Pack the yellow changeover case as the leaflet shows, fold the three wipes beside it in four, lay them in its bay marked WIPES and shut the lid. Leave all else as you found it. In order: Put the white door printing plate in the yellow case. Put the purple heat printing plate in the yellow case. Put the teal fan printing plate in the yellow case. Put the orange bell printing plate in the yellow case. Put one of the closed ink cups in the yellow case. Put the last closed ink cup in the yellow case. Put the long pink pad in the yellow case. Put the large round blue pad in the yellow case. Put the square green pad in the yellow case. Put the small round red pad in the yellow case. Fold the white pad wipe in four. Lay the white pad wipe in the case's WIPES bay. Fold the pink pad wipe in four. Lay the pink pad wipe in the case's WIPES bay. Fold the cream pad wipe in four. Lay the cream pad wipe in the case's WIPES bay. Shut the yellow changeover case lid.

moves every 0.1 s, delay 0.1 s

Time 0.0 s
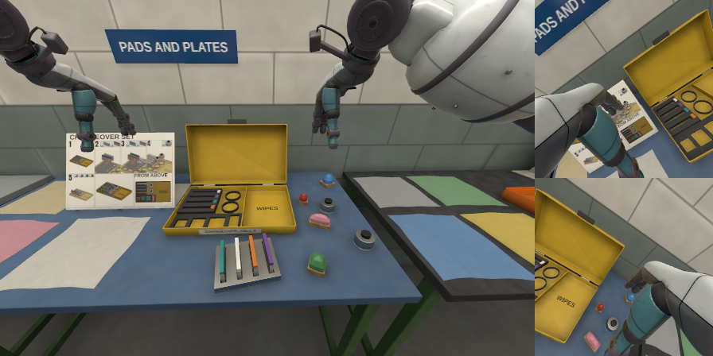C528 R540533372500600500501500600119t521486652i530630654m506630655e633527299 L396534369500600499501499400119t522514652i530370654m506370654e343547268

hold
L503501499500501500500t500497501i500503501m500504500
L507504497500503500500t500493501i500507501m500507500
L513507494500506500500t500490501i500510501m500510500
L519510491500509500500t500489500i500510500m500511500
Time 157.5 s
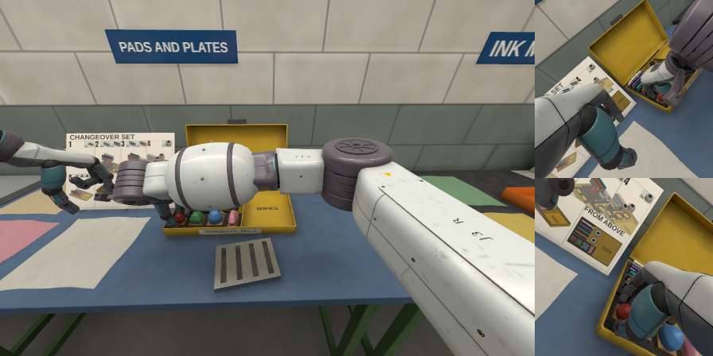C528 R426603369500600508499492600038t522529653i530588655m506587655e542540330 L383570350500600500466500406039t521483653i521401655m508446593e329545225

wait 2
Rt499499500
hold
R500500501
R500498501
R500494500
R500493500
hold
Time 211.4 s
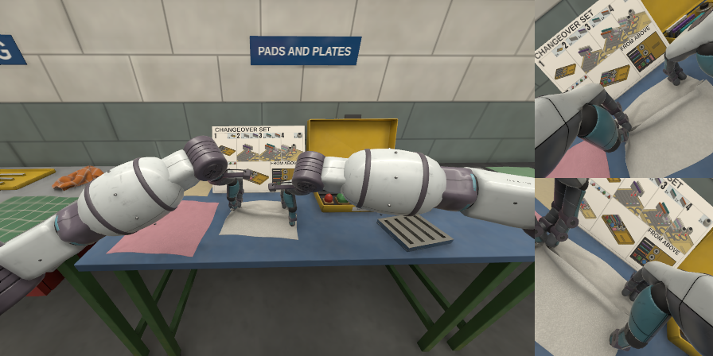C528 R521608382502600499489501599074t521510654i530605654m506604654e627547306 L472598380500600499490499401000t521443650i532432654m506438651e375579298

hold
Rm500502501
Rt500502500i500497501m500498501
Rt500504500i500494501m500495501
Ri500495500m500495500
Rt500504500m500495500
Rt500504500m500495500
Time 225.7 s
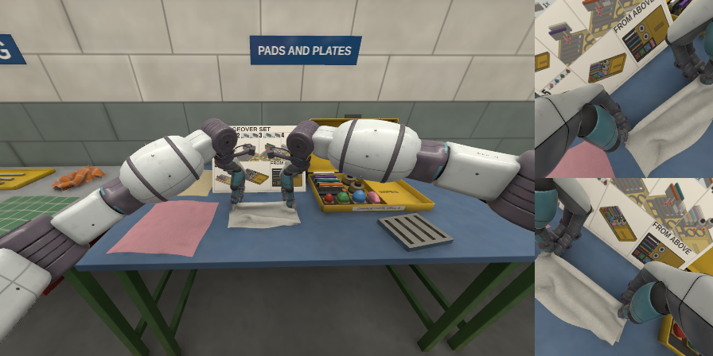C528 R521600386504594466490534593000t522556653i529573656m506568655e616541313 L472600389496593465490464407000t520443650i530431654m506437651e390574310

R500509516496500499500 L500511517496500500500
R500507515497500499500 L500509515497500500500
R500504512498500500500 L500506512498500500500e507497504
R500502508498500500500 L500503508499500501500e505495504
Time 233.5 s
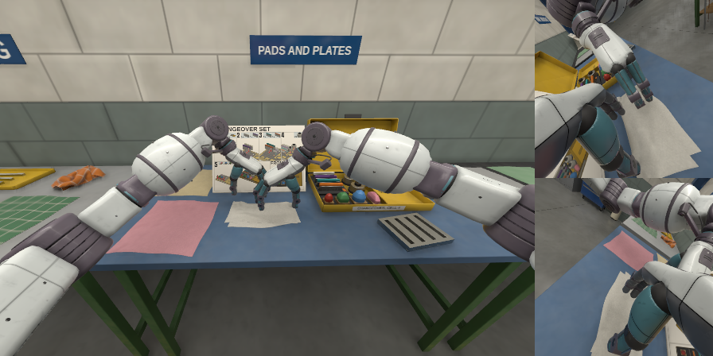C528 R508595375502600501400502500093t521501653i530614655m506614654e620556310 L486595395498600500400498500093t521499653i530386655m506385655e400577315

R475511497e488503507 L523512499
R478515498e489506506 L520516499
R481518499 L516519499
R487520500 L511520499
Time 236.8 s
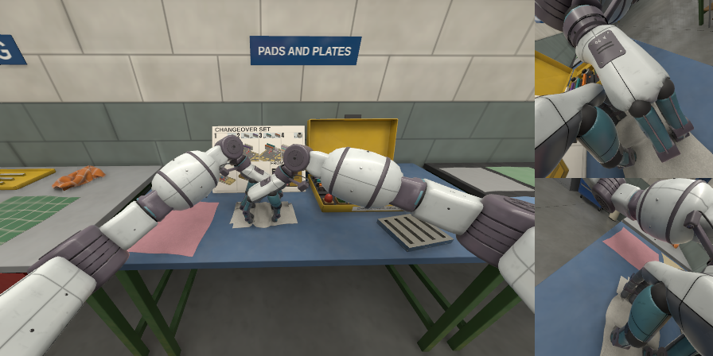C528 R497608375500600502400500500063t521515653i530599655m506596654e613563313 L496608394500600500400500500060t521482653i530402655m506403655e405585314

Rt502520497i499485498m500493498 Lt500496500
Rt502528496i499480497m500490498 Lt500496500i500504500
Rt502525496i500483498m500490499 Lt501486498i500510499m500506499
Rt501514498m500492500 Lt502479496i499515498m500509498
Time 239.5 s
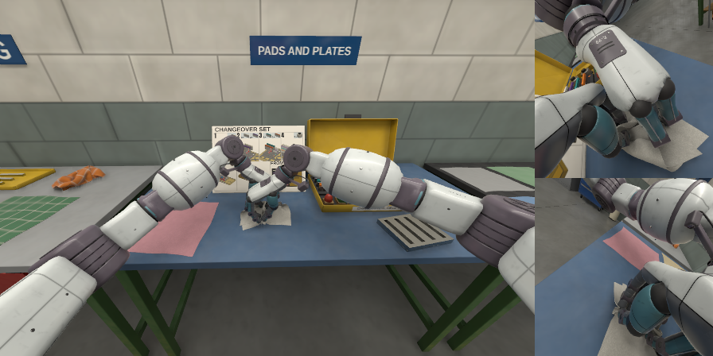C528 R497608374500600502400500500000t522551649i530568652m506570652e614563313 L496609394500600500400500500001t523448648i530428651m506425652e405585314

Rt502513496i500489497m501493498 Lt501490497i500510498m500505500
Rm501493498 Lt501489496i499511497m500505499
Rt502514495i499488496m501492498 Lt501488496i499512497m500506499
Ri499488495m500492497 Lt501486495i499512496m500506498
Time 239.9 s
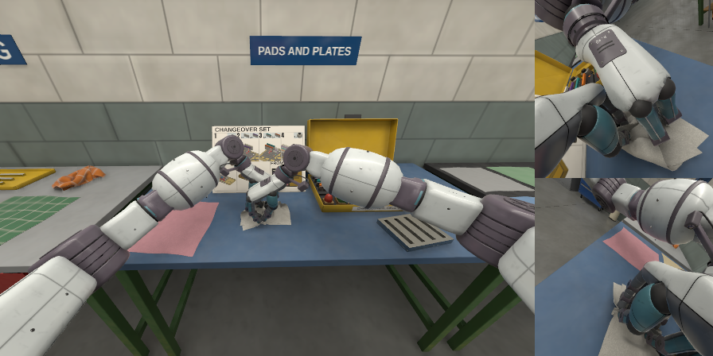C528 R496608374500600502400500500000t522552649i530566653m506568653e613563313 L496609394500600500400500500000t523449649i530430653m506429652e405585314

Rt502515494i499488495m500492497 Li500513495m500506498
Ri499487495m500492497 Lt501484494i500513495m500506498
hold
Rt503516494 Lm501506498
Rm501491497 Li499514495m501506498
Ri500487495
Rt503517494
Rm500491496 Lt501483494i500515495m500507498
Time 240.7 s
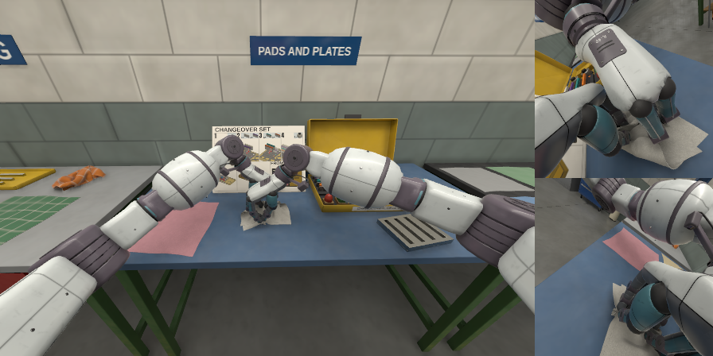C528 R496608374499600502400499500000t522553650i530563652m506566654e614563313 L496609394500600500400500500000t523449650i529430653m506431653e405585314

Rt502516494i499489495m500491496
Ri498488495 Li500515494
Rt503517493m501491496 Lt501481493i500516494m501507497
hold
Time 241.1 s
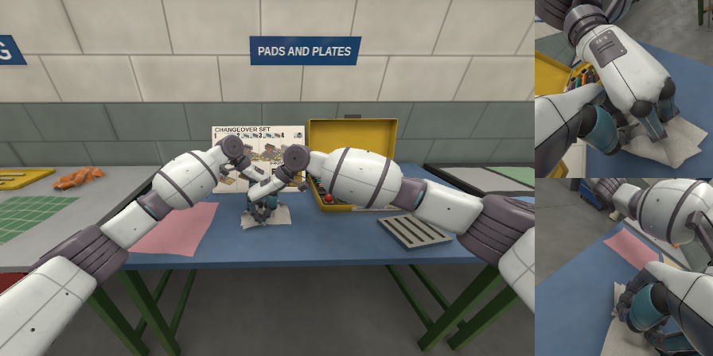C528 R497608374500600502400500500000t521553650i530564653m506565654e613563313 L496608394500600500400500500000t523449651i530430654m506432654e405585314

Ri499486494
Lm500508496
Rm500491496 Lt501480492m500508497
hold
Li498517493
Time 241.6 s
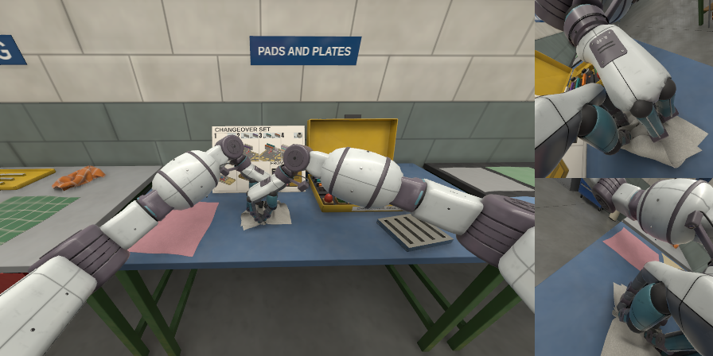C528 R497608374500600502400500500000t521553650i529564653m506565654e614563313 L496608394500600500400500500000t524449651i531430654m506433654e405585314

Rt504518493
Li499517493
Lt501480492
Ri500485494m501491496
hold
R501503502 L499503501
R501501502t504519492 L499501501
R500499501 L499498501
R500495501 L500494501
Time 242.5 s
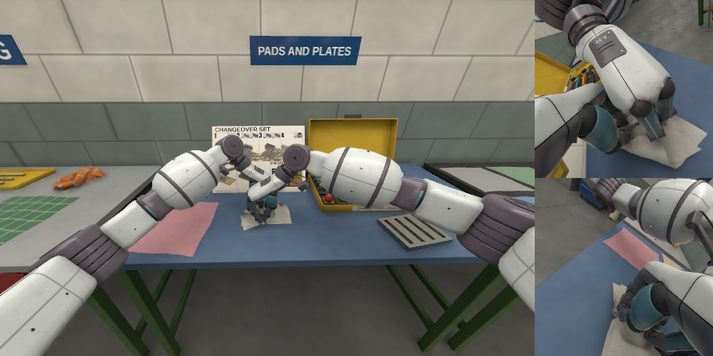C528 R497608374500600502400500500000t520552651i529564654m505564654e614563313 L496608394500600500400500500000t524449651i530430654m506433654e405585314

R500491500 L500491500m501507497
R500489500e501490501 L500489500i499518493
R500489500e501490501 L500489500
R500489500e500494501 L500489500
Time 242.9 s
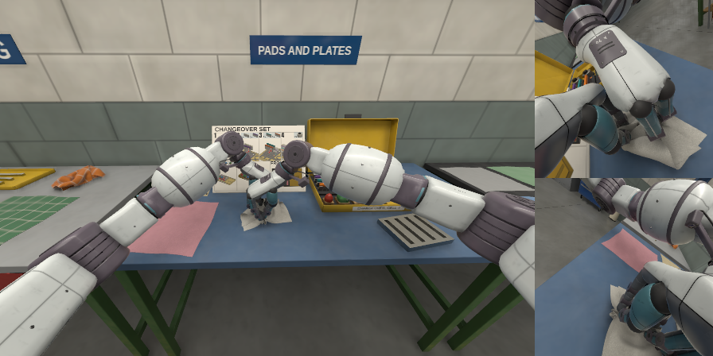C528 R497604374500600502400500500000t520552651i529563654m505563654e614559314 L496604394500600500400500500000t524449651i531430655m507436653e405582315

R500489500 L500490500t501479492
R500489500 L500489500
R500490500 L500490500m500506497
R500491500 L500491500
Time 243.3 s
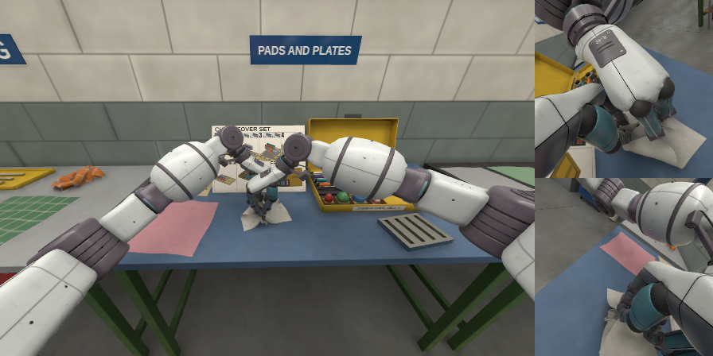C528 R497600374500600502400500500000t520552651i529563654m505563654e614558314 L496600394500600500400500500000t524449652i531430655m507436653e405581316

R500493500 L500493500t500479491i498519492
R500496500 L500495500
R500498500
hold
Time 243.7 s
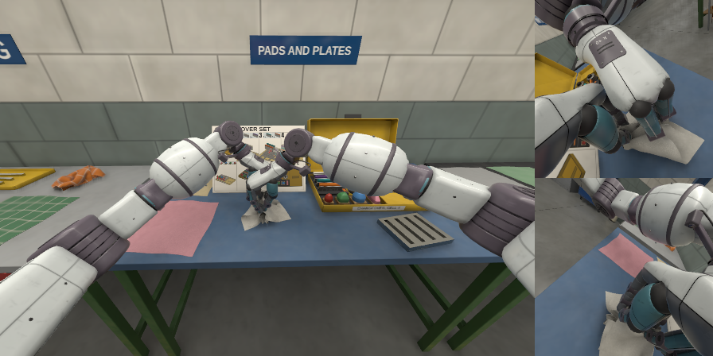C528 R497597374500600502400500500000t520552651i529563654m505563654e613557314 L496597394500600500400500500000t523449652i529430655m506436653e405579316

hold
hold
R500497500 L500497500
R500494500 L500493500
R500489500 L500489500
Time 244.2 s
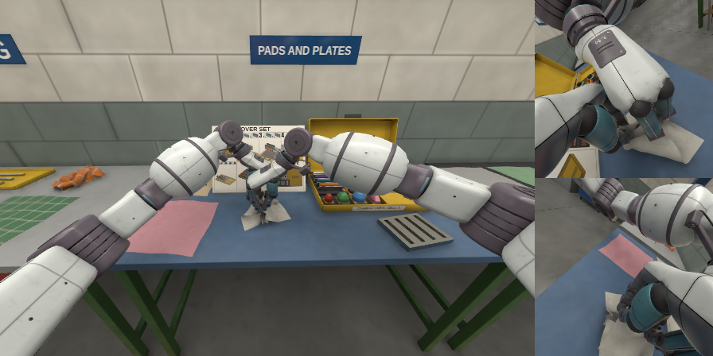C528 R497596374500600502400500500000t520552651i529563654m505563654e613557314 L496597394500600500400500500000t523449652i529430655m506436653e405579316

R500486500 L500486500
R500483500 L500483500
R500482500e499488502 L500482500e500488503
R500481500e500487501 L500481500
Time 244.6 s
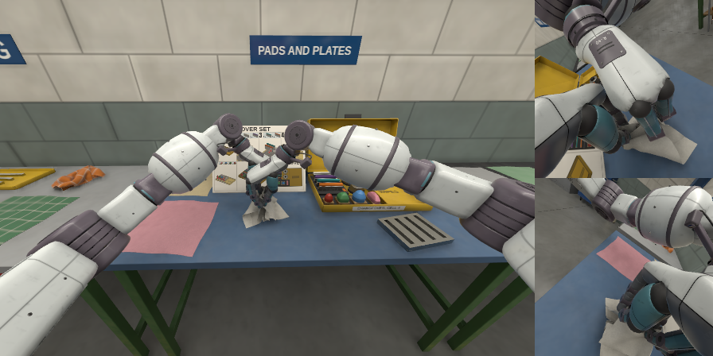C528 R497590374500600502400500500000t520552651i529563654m505563654e613553315 L496590394500600500400500500000t523449652i529430655m506436653e406575318

R500481500 L500481500
R500481500 L500481500
R500481500 L500481500
R500481500 L500481500
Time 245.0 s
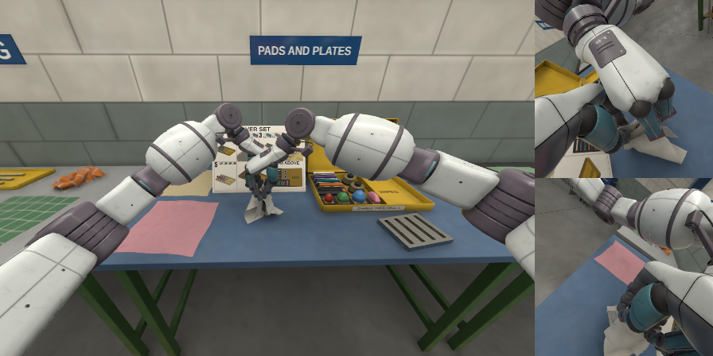C528 R497581374500600502400500500000t520552651i529563654m505563654e612549315 L496582394500600500400500500000t523449652i529430655m506436653e406571319

R500480500 L500481500
R500480500 L500480500
R500481500e497488502 L500481500
R500483500e497488502 L500483500
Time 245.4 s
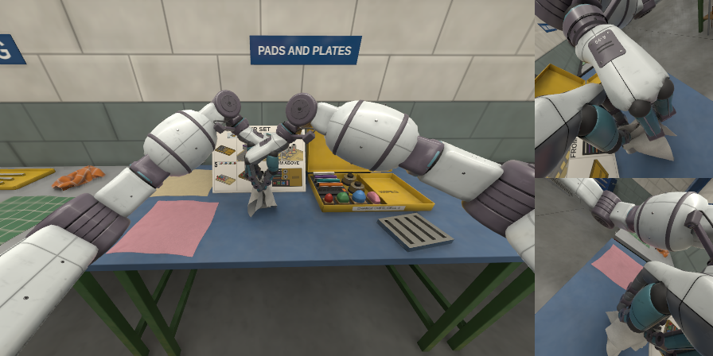C528 R497574374500600502400500500000t520552651i529563654m505563654e612547316 L496575394500600500400500500000t523449652i529430655m506436653e407568320

R500484500e497490502 L500484500
R500489500e500494500 L500488500
R500492500 L500492500
L500496500
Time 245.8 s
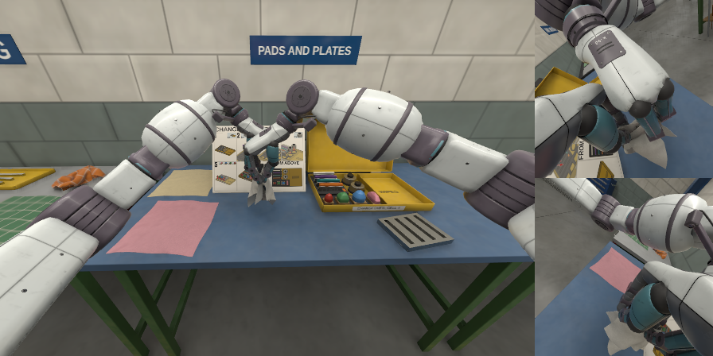C528 R497567374500600502400500500000t520552651i529563654m505563654e611542316 L496568394500600500400500500000t523449652i529430655m506436653e408563322

hold
hold
hold
hold
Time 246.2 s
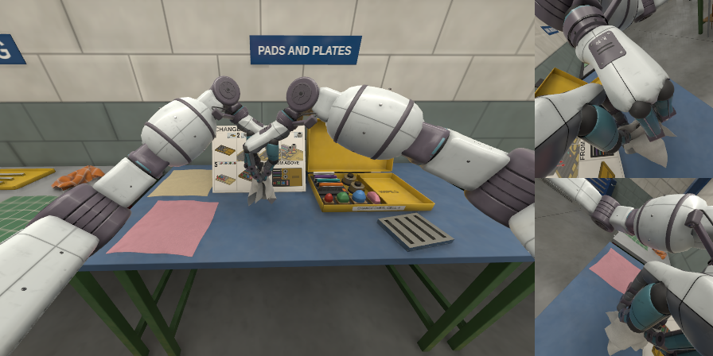C528 R497567374500600502400500500000t520552651i529563654m505563654e611542316 L496567394500600500400500500000t523449652i529430655m506436653e408563322

hold
hold
hold
hold
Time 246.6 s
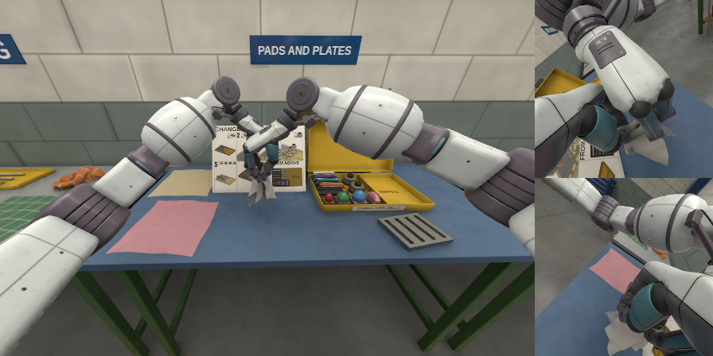C528 R497567374500600502400500500000t520552651i529563654m505563654e611542316 L496567394500600500400500500000t523449652i529430655m506436653e408563322

hold
hold
hold
hold
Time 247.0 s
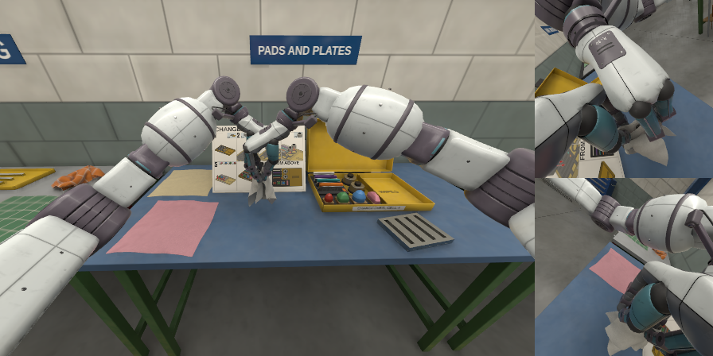C528 R497567374500600502400500500000t520552651i529563654m505563654e611542316 L496567394500600500400500500000t523449652i529430655m506436653e408563322

hold
hold
hold
hold
hold
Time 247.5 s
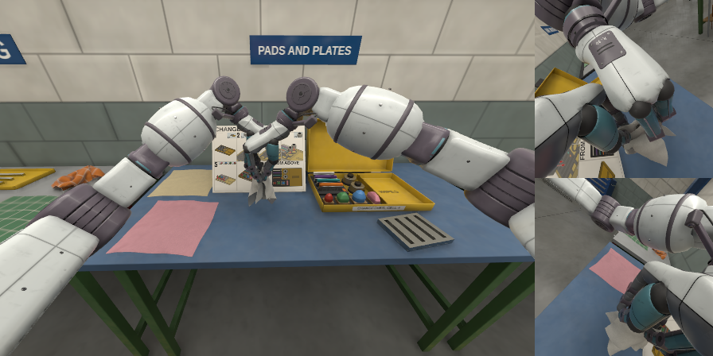C528 R497567374500600502400500500000t520552651i529564654m505563654e611542316 L496567394500600500400500500000t523449652i529430655m506436653e408563322

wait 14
Lt500488495i500512495m500500499
Lt499509500i501493499m500486501
Lt498528502i501477500m500471502
Lt498532502i500478500m500475501
Li500480500
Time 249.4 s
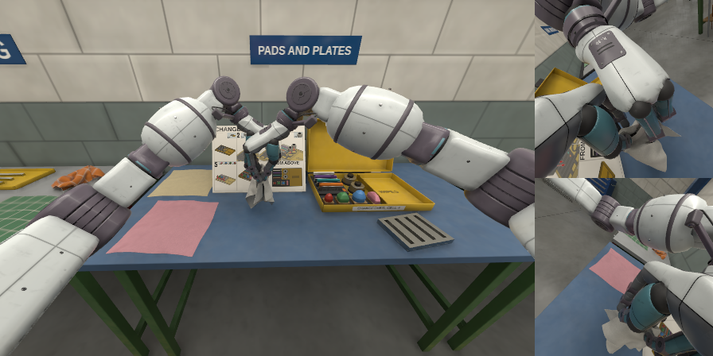C528 R497567374500600502400500500000t520552651i529564654m505563654e611542316 L496567394500600500400500500038t521470653i530412655m506412655e408563322

Lt500510500i500492500m500492500
hold
hold
hold
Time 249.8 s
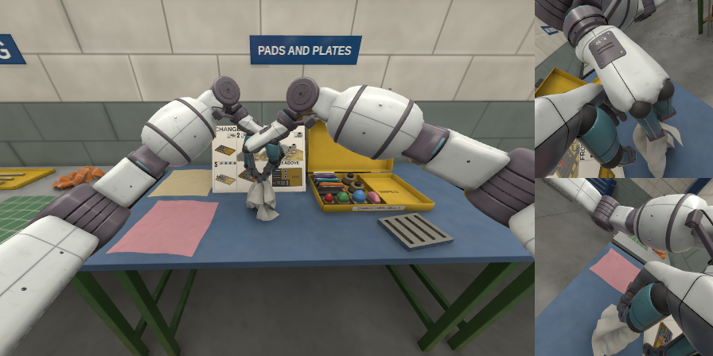C528 R497567374500600502400500500000t520552651i529564654m505563654e611542316 L496567394500600500400500500056t521480653i530404654m506404655e408563322

hold
hold
hold
hold
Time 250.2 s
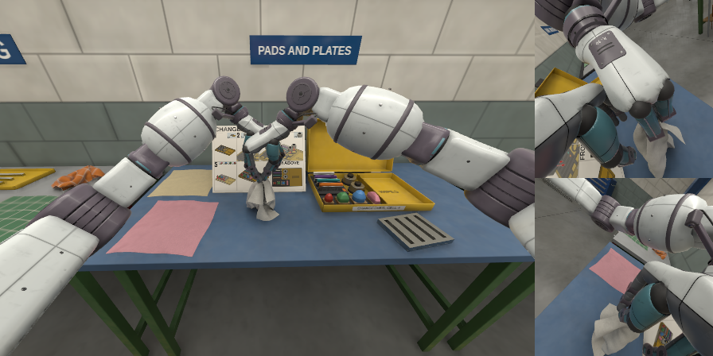C528 R497567374500600502400500500000t520552651i529564654m505563654e611542316 L496567394500600500400500500056t521480653i530404654m506404655e408563322

hold
hold
hold
hold
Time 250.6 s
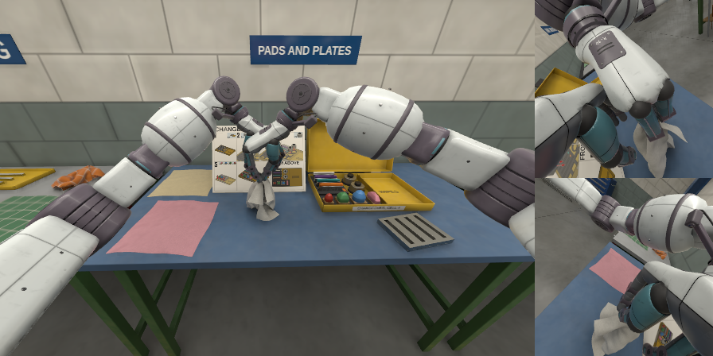C528 R497567374500600502400500500000t520552651i529564654m505563654e611542316 L496567394500600500400500500056t521480653i530404654m506404655e408563322

hold
hold
hold
hold
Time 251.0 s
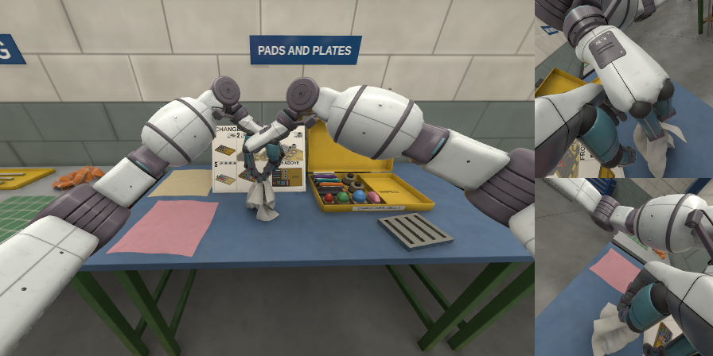C528 R497567374500600502400500500000t520552651i529564654m505563654e611542316 L496567394500600500400500500056t521480653i530404654m506404655e408563322

hold
hold
hold
R500497500 L496498501500499500500
R500495499 L491495501500498500500
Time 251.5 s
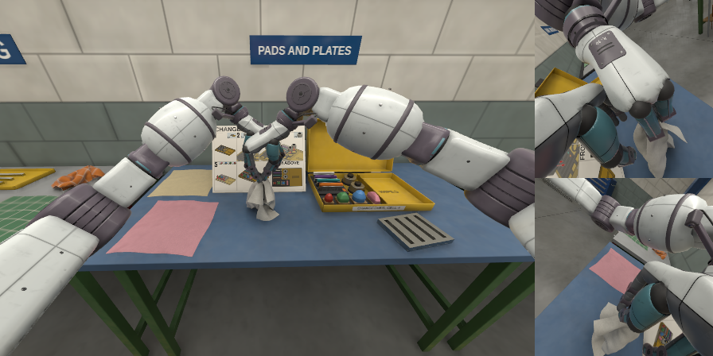C528 R497567374500600502400500500000t520552651i529564654m505563654e611542316 L496567394500600500400500500056t521480653i530404654m506404655e408563322

R501491499 L485491501500497500500
R501489499499501500500 L480488502500496500500e486491496
R501486499 L475486503500495500500
R501485498 L473485503500495500500
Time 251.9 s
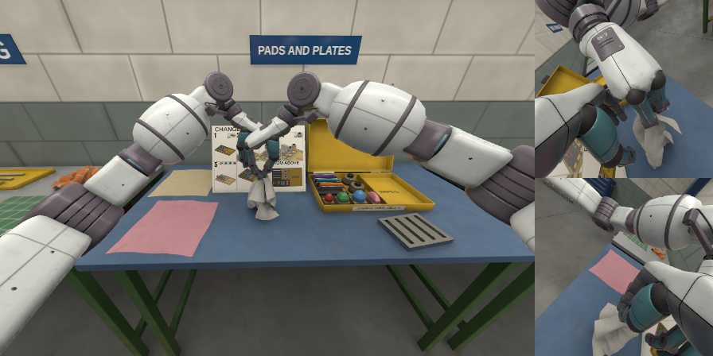C528 R497563374500600501400500501000t520552651i529564654m505563654e611540316 L489563395499600500400499495056t521480653i530404654m506404655e403560320

R502485498500501500500 L473486502500494499500
R502485499500502500500 L473486502499493499500
R502485499499502500500 L476489500497492498500
R502484498499502500500 L479492499494491496500
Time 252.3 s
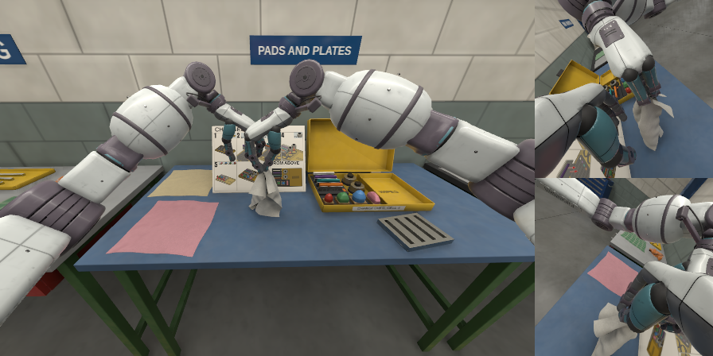C528 R498556373500600501400500503000t520552651i529564654m505563654e611537316 L478557396501600499401501485056t521480653i530404654m506404655e396559317

R502485498500502501500e504490497 L481496498492490495500
R502485498500503501500 L482498497491489495500
R503484498500504501500 L483499496491489494500
R503484499501505502500 L484499496491489494500
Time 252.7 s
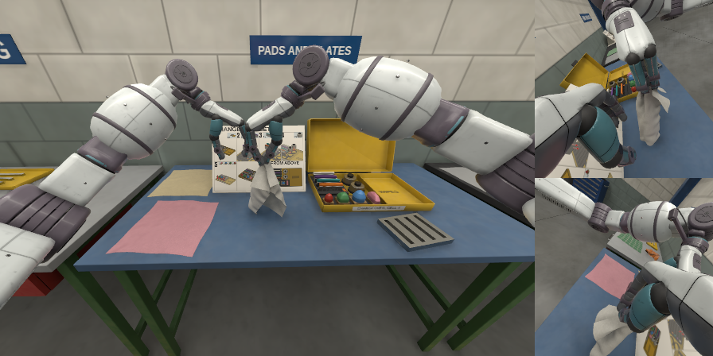C528 R499550372499600500400499507000t520552651i529564654m505563654e612533315 L470555394509599488405505470056t521480653i530404654m506404655e390561314

R503485499501505502500 L483499496491488494500
R503485498501505502500 L484499496491488494500e483506488
R502484498501505502500 L483500496491489494500e483506488
R502484498501505502500 L483499496491489493500e483506488
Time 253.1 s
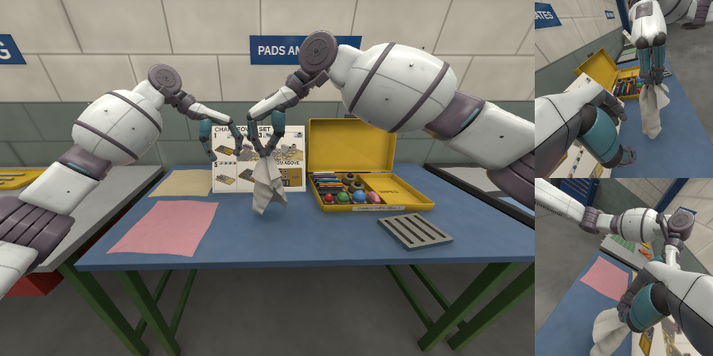C528 R500543372496600502401496514000t520552651i529564654m505563654e615531313 L463554392521595478412508453056t521480653i530404654m506404655e384564309

R502485498500505502500 L483500495491488493500e484509488
R502485499500505502500 L483499496491488494500e484507487
R503485499501505502500 L483499496491489494500
R503485498501505502500 L483499495491489494500
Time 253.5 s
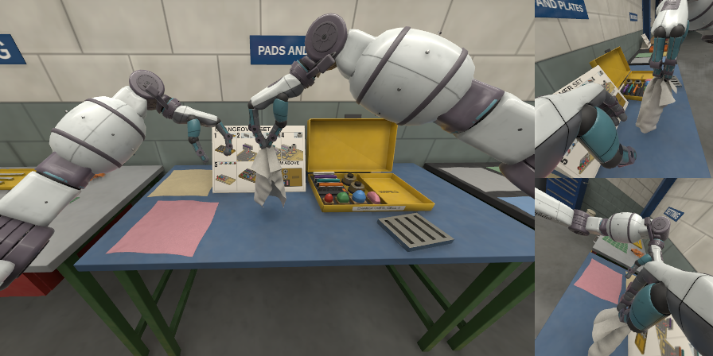C528 R501537371494600503402493521000t520552651i529564654m505563654e616528312 L458554390532590471421509440056t521480653i530404654m506404655e378566305

R503485497501505502500 L483500495491489494500
R502484498501505502500 L483499495491488493500
R502484499501506502500e505491495 L482500495491488493500
R502484499501506502500e506490494 L483500495491489494500
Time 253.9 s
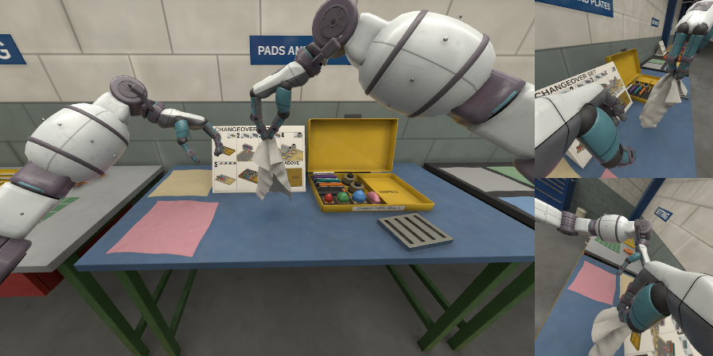C528 R502530371491599505405490529000t520552651i529564654m505563654e619525310 L450553388548581466435507424056t521480653i530404654m506404655e370570297

R503485498501505502500i500485493e506490494 L484500494491489494500
R503485498500505502500e505493495 L485500494491489493500
R502484498501505503500 L489502493492490491500
R502485498501505502500m501492496 L493505492494491489500
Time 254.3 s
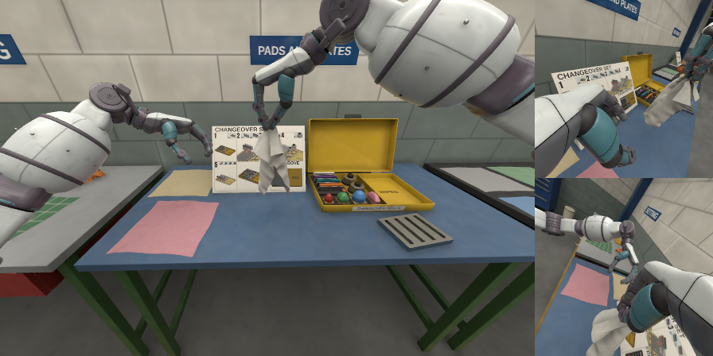C528 R503523370488599507408487537000t520552651i528564654m505563654e621521308 L444552385561571465449502414056t521480653i530404654m506404655e363574289

R502485498501505502500 L498507492496491488500
R502485498501505502500 L500508491496491487500
R503485498501505502500 L501508490496492487500
R503484498501505502500 L501508490496492487500
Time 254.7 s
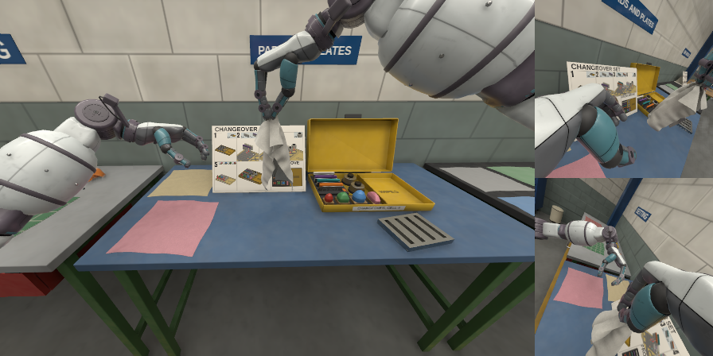C528 R503517369486599509411483543000t520552651i528564654m505563654e622519306 L444554382576557470461504408056t521480653i530404654m506404655e358582279

R503485498500506502500 L501509490496492486500e487517471
R502485498500506502500 L501509490497492486500e488517470
R502485498501505502500 L501509490497492486500
R502485498501505502500 L502509489496492486500
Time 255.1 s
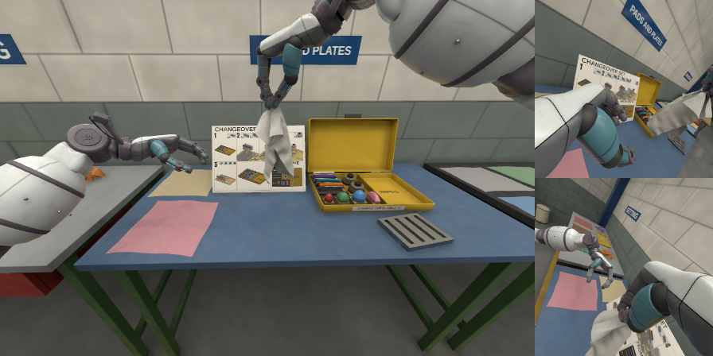C528 R504511369484598511415481550000t520552651i528564654m505563654e623516305 L445557378588542476472505404056t521480653i530404654m506404655e354587270

R503485498501505502500e504491494 L503509489496492487500
R502485498501505502500e503489494 L502509490496491487500
R502484498501505502500 L502509490496491486500
R502485498501505502500 L502508489497492486500
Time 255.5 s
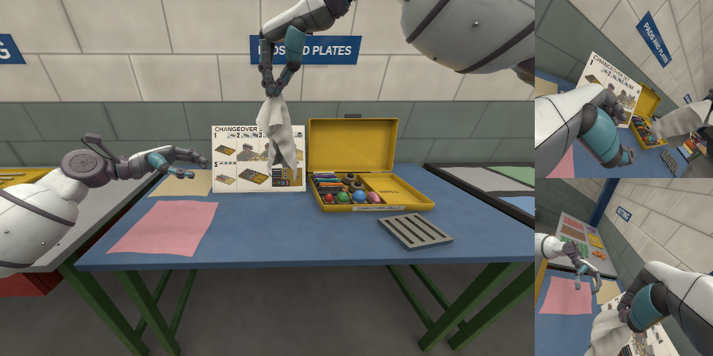C528 R505505368482597514420477555000t520552651i528564654m505563654e625512302 L446560374596524486485504401056t521480653i530404654m506404655e350594258

R503485498501505502500 L503508490497493488500
R503488499501505501500 L503508492497494489500
R502491499 L503506494498495491500
R500494499500502501500 L502504496498497494500
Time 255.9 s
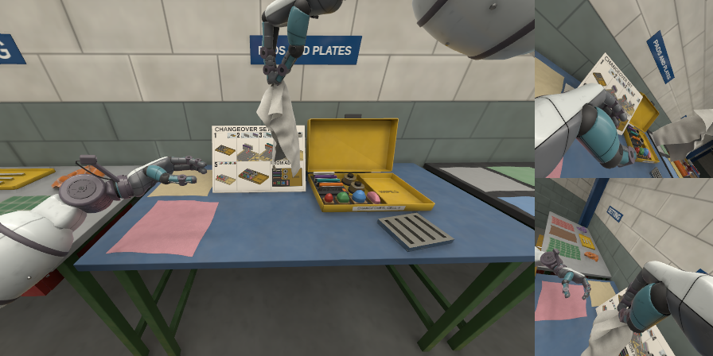C528 R506498367480597516425475561000t520552651i528564654m505562654e625509301 L447562370600504498498501400056t521480653i530404654m506404655e349601246

L501501498499498497500
R501499500 L500501499
hold
hold
